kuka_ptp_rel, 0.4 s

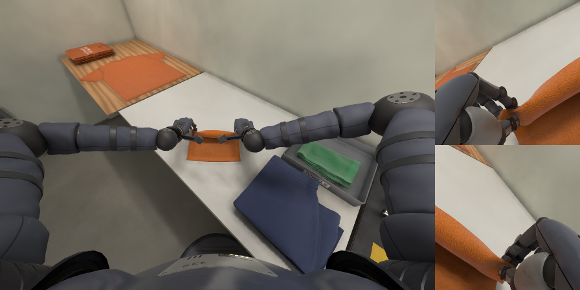R joints 93 31 -123 110 15 -64 113, 590 -88 62, 35 6 -93, 93 4 35, 0, tips 14 44 122, 16 59 126, 4 56 125, -12 50 122, -28 52 109. L joints 84 42 -111 110 11 -55 99, 595 121 61, 35 -9 -93, -93 13 -36, 0, tips 20 -47 122, 29 -59 127, 4 -53 124, -12 -51 122, -27 -52 110. Torso joints 659. Base. Head 0 52. Camera 126 0 564, 62 0 -78, 0 -100 0

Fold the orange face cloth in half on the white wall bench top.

R: PTP_REL {A1 -2.23, A2 0.37, A3 -2.35, A4 4.28, A5 -9.52, A6 -6.08, A7 5.06}
L: PTP_REL {A1 -3.22, A2 1.78, A3 -1.08, A4 4.47, A5 -10.58, A6 -4.18, A7 5.59}
SET_torso({t1 -1.2})
